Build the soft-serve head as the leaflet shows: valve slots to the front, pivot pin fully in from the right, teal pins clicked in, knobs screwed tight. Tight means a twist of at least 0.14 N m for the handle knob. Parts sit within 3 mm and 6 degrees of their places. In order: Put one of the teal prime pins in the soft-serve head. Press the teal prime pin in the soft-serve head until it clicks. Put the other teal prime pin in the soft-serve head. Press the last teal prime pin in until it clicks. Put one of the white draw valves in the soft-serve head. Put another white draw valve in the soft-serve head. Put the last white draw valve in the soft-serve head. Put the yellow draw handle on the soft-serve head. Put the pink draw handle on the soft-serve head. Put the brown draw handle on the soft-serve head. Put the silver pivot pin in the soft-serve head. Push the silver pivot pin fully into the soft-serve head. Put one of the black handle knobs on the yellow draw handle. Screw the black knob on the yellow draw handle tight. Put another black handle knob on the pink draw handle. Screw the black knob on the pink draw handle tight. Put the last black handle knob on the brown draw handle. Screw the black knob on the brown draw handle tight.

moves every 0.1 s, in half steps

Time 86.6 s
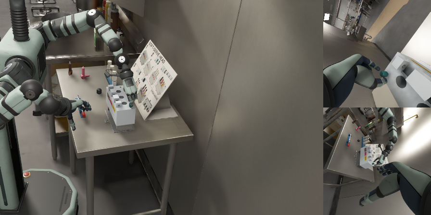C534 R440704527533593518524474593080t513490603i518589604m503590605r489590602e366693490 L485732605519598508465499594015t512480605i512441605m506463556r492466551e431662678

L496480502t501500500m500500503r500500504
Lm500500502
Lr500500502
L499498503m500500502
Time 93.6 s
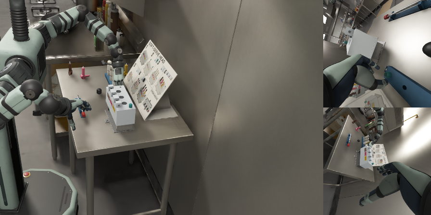C534 R440704527533593518524474593080t513490603i518589604m503590605r489590602e366693490 L465760677519598502491500600021t512484605i513437606m506463563r492466555e405678730

L500530500t500496500i500505500
L498524501t500496500i500506500
L498514501t500496500i500506500
Lt500496500i500506500
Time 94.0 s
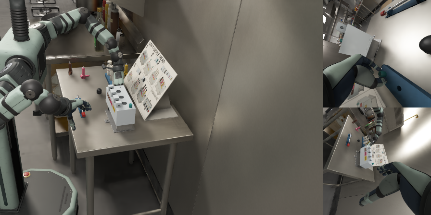C534 R440704527533593518524474593080t513490603i518589604m503590605r489590602e366693490 L466767677519598502491500600013t513479605i513444606m506463563r492466555e406680730

Lt500496500i500506500
Lt500496500i500506500
Lt500495500i501506500
Lt500499500
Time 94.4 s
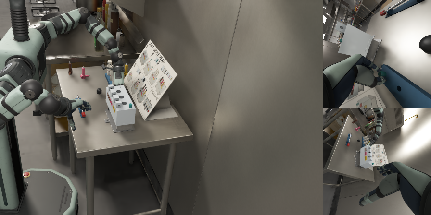C534 R440704527533593518524474593080t513490603i518589604m503590605r489590602e366693490 L466767677519598502491500600007t513476605i513450606m506463563r492466555e406680730

Lt500493498i501508497m500500499
Lt501487495i502513494m500500497r500500498
Lt502482493i503517492
Lt502483494i503516493m500500497r500500497
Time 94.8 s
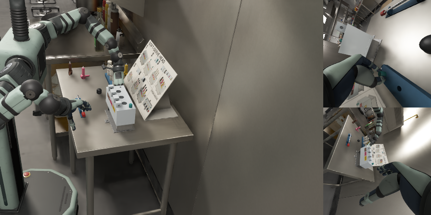C534 R440704527533593518524474593080t513490603i518589604m503590605r489590602e366693490 L466767677519598502491500600005t512475604i513452605m506463561r492466554e406680730

L496496502t502483494m500500497
L497480499t502483495r500500498
L498458496m500500497r500500498
L499434487
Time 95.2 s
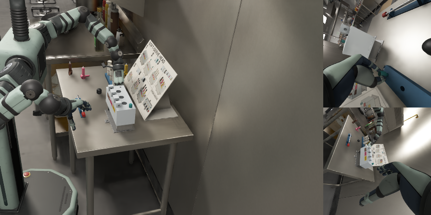C534 R440704527533593518524474593080t513490603i518589604m503590605r489590602e366693490 L466762676519598502491500600004t513474604i513452605m506463557r492466551e405678730

L502416474m500500497r500500498
L501404465e496462493
L502400458m500500498r500499498
L503402455
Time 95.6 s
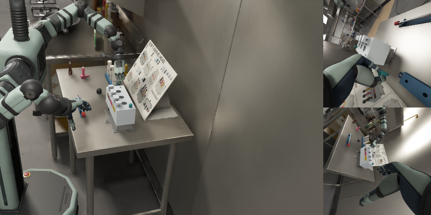C534 R440704527533593518524474593080t513490603i518589604m503590605r489590602e366693490 L466743669519598502491500600004t513474604i513452605m506463555r492466549e404670729

L504406450m500499498r500499498
L504432436
L506460424
L505482431
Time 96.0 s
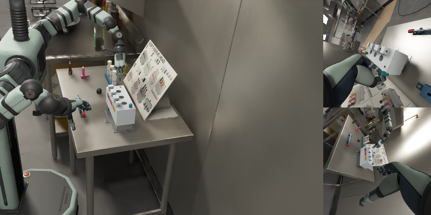C534 R440704527533593518524474593080t513490603i518589604m503590605r489590602e366693490 L468728656519598502491500600005t513474604i513452605m506462553r492465548e408662722

L503494451r500499499
L501500477498498501500
L497500495
hold
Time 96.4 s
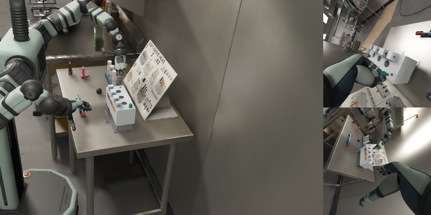C534 R440704527533593518524474593080t513490603i518589604m503590605r489590602e366693490 L469728649518598502490500600005t513474604i513452605m506462553r492464547e411661718

hold
hold
hold
hold
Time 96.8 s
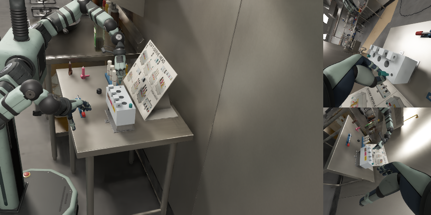C534 R440704527533593518524474593080t513490603i518589604m503590605r489590602e366693490 L469728649518598502490500600005t513474604i513452605m506462553r492464547e411661718

hold
hold
hold
L497500504
hold
L497500504
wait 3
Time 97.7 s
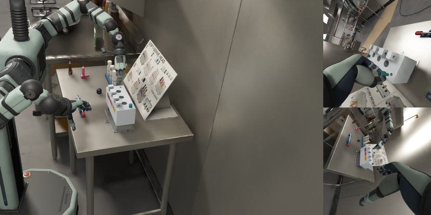C534 R440704527533593518524474593080t513490603i518589604m503590605r489590602e366693490 L469728649518598502490500600005t513474604i513452605m506462553r492464547e411661719

L500512500
L503524496501500502500e515518494
L503526496
L500522500
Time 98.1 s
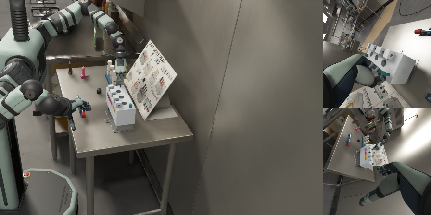C534 R440704527533593518524474593080t513490603i518589604m503590605r489590602e366693490 L470732648518598502490500600005t513474604i513452605m506462553r492464547e413663718

L498522501
L496520502
L497514504
L497510504t504483494
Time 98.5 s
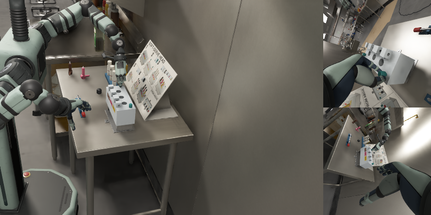C534 R440704527533593518524474593080t513490603i518589604m503590605r489590602e366693490 L469735648518598502490500600004t512474604i513452605m506462553r492464547e414665718

hold
hold
Lt502487496i502512496
L496504502500502500500t500496499i500504499
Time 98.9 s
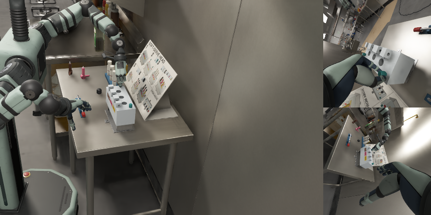C534 R440704527533593518524474593080t513490603i518589604m503590605r489590602e366693490 L469735648518598502490500600005t513474604i513451605m506462553r492464547e414665718

Lt499500500i500499500
L497502504t500501500
Lt500501500
L499498503500498500500t500501500i500500499
L496490502t500503500i499498500
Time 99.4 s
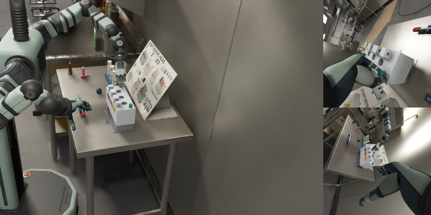C534 R440704527533593518524474593080t513490603i518589604m503590605r489590602e367693490 L470736648518598502491500600007t513476604i513449605m506462553r492464547e414665718

L495478503t500506500i499492500m500501502r500501502
L495470503i499491500m500502504r500502505
L495470503t500503500i500494500m500501507r500502507
L495480503t500499500
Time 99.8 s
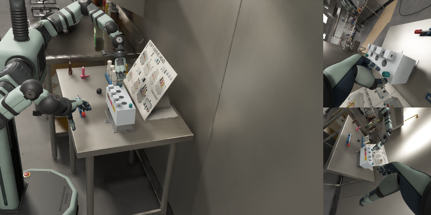C534 R440704527533593518524474593080t513490603i518589604m503590605r489590602e366693490 L469731649518598502490500600016t513481604i512441605m506464557r492466551e412662718

Lt500499500m499500505r500500504
Lm499500503
hold
Lt500498500i500502500m500500502r500500501
Lt500495500i500505500
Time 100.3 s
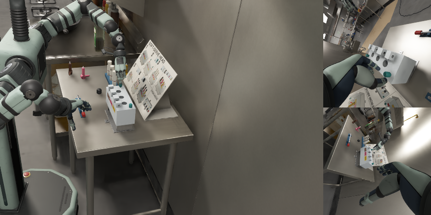C534 R440704527533593518524474593080t513490603i518589604m503590605r489590602e366693490 L469730649518598502490500600014t513479604i513441605m505464562r492466555e412662718

hold
Lt500496500i500505500
Lt500496500i500505500
Li500505500
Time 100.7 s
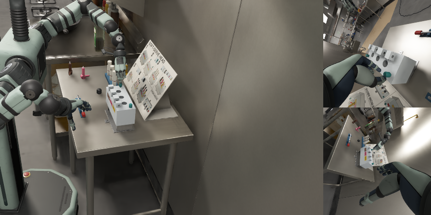C534 R440704527533593518524474593080t513490603i518589604m503590605r489590602e366693490 L469730649518598502490500600006t513474604i513448606m505464563r492466555e412662718

Lt500496500i501506500
Lt500496500i501506500
L499500503t500496500i501506500
L499508503t500496500i501506499
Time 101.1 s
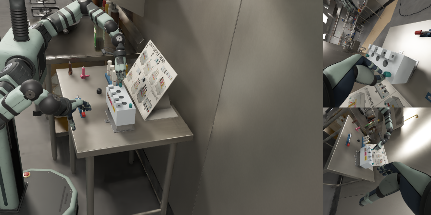C534 R440704527533593518524474593080t513490603i518589604m503590605r489590602e366693490 L469730649518598502490500600000t513470604i514454606m505464563r492466555e412662718

L496516502t499496500
L497518504t500496500
L497518506t500495500
L497522511t500498500i499500500
